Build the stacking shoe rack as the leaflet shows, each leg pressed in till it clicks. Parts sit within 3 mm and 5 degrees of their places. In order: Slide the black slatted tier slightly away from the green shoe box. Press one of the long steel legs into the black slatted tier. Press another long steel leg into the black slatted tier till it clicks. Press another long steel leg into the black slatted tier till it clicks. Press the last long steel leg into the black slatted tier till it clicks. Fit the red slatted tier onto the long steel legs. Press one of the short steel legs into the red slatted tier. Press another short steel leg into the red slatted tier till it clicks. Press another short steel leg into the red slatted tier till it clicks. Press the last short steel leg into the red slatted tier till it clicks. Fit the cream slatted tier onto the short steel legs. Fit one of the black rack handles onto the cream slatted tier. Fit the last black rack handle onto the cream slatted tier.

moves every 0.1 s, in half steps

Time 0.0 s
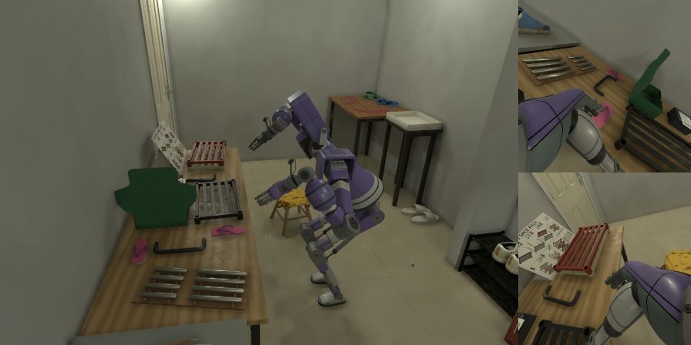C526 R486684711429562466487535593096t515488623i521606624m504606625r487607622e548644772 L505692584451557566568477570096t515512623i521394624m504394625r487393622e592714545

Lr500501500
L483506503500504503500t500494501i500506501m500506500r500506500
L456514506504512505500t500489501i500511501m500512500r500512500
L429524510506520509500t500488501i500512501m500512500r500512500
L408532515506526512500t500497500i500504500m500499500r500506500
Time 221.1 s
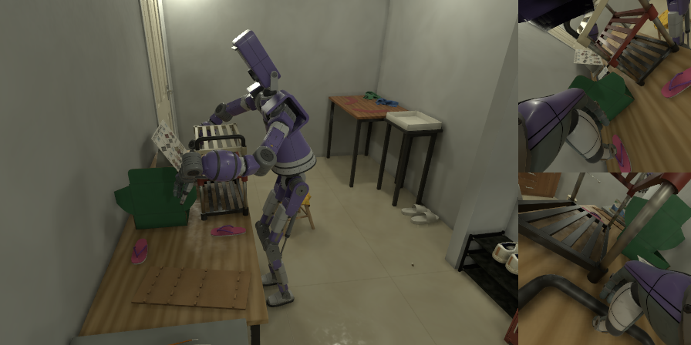C526 R398738711500599488502488401031t516524624i521569625m504570625r488571622e443640748 L421667529467594492524500403033t515477624i521429626m504429626r488428622e501634543

hold
Ri500497500m500495500r500494500
Rt500504500i500497500m500495500r500494500
Ri500497500m500495500r500494500
Rt500503500i500497500m500495500r500494500
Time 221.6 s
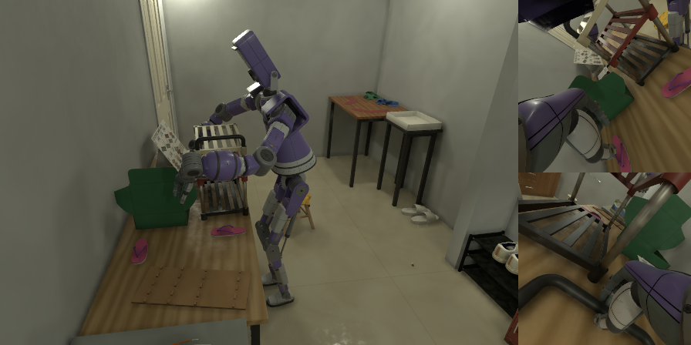C526 R398738711500599488502488401022t515527624i521565625m504563625r488562622e443640748 L421667529467594492524500403033t515477624i521429626m504429626r488428622e501634543

Rt500504500i500497500m500495500r500494499
Rt500499500i500497500m500495500r500499499
Ri500496501m500501500
hold
Ri500495500
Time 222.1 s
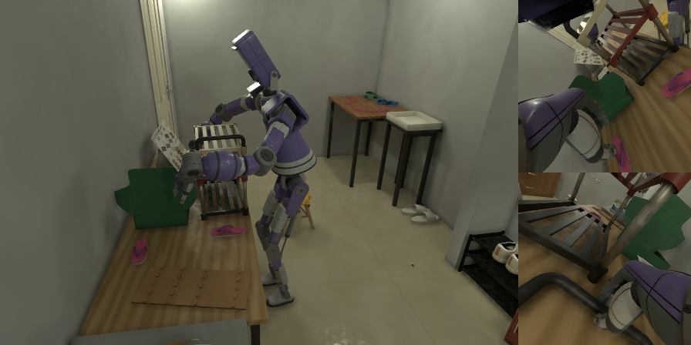C526 R398738711500599488502488401018t515527624i521560626m504560626r488559621e443640748 L421667529467594492524500403033t515477624i521429626m504429626r488428622e501634543

Rt500505499m500497499
Rt501516496i499491496m500494498r500499500
Rt502526492i499487494m500492497r500498499
Rt503528491i499485494m500492497r500497499
Rt503527490i499485494
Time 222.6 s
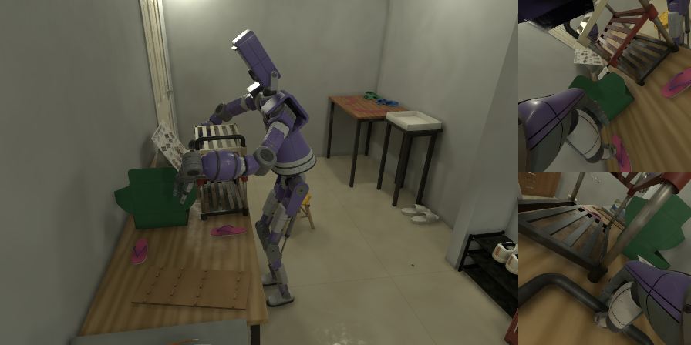C526 R398738711500599488502488401014t515529624i521559625m504559625r488558621e443640748 L421667529467594492524500403033t515477624i521429626m504429626r488428622e501634543

Ri499484494
Rm501491496
hold
hold
R500474500
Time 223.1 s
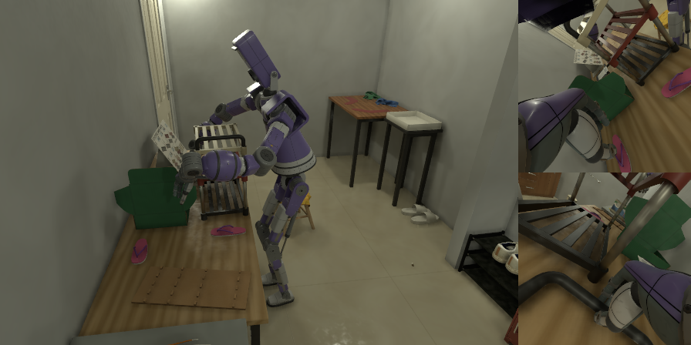C526 R398738711500599488503488401014t516530624i521560626m504559625r488558621e443640748 L421667529467594492524500403033t515477624i521429626m504429626r488428622e501634543

R502444501497500500500
R507412507486500499500
R518400513474500496500t501525491i499483493
R522390518466500495500
R522394518464500496500e538462547
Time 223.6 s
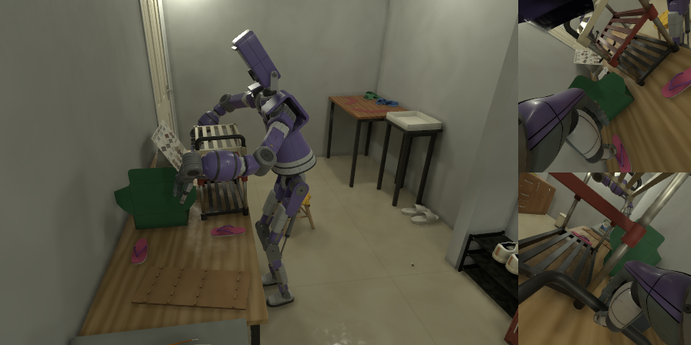C526 R402714713502595470502470405014t516530624i520560626m504559625r488557621e449629762 L421667529467594492524501403033t515477624i521429626m504429626r488428622e501634543

R523392519459500495500e537468541
R522392518459500495500
R526396519460500493500
R524394518461500496500
R525398513461500496500
